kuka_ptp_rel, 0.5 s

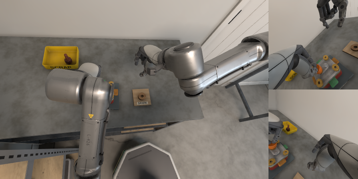R joints 67 36 -87 119 26 -79 108, 582 24 1048, 3 17 -99, 100 2 3, 23, tips 14 24 134, 16 78 136, 7 47 80, -11 44 71. L joints 15 14 -11 120 22 -92 0, 578 207 1001, 0 0 -100, -90 44 0, 0, tips 17 -41 133, 19 -57 136, 7 -49 66, -11 -47 59. Torso joints 885. Base. Camera 329 208 1506, 33 -26 -91, -33 -93 15

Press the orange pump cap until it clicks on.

R: GRIP(22.5)
L: GRIP(26.1)
L: SET_thumb({thumb_x -2.0, thumb_y 12.9, thumb_z -0.2})
L: SET_index({index_x -2.6, index_y -15.3, index_z -1.4})
L: SET_middle({middle_x 0.3, middle_y 1.3, middle_z 10.4})
L: SET_ring({ring_x 0.1, ring_y 1.6, ring_z 8.2})
